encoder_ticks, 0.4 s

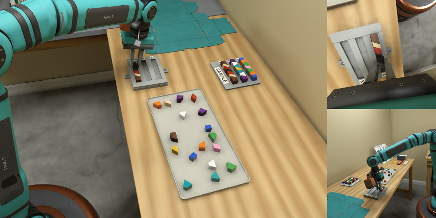R joints -18 9 100 6 78 -51, 670 220 57, -16 7 -99, -90 39 17, 18. Camera 215 -580 758, 41 55 -73, 80 -60 0
1848,2154,3186,2122,2936,1471,18

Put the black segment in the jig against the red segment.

1849,2153,3187,2122,2936,1469,13
